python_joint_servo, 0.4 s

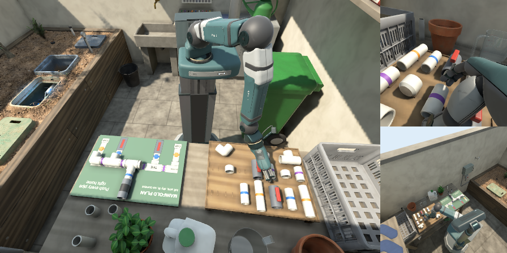R joints -28 63 108 -38 48, 554 303 974, 7 54 -84, 99 -14 0, 75, tips 15 2 124, 24 92 126, 7 92 125. Torso joints 877. Base. Camera 877 -56 1732, -61 0 -79, 2 100 -2
arm.servo_j([-0.489, 1.091, 1.886, -0.672, 0.831])
arm.gripper.move(0.075)
arm.move_thumb(0.015, 0.002, 0.124)
arm.move_index(0.024, 0.092, 0.126)
arm.move_middle(0.007, 0.092, 0.125)
torso.move(0.877)
base.move(0.000, 0.000, 0.000)

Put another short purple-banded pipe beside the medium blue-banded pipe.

arm.servo_j([-0.492, 1.131, 1.857, -0.683, 0.834])
arm.move_thumb(0.015, 0.001, 0.124)
arm.move_index(0.024, 0.092, 0.125)
arm.move_middle(0.007, 0.093, 0.125)
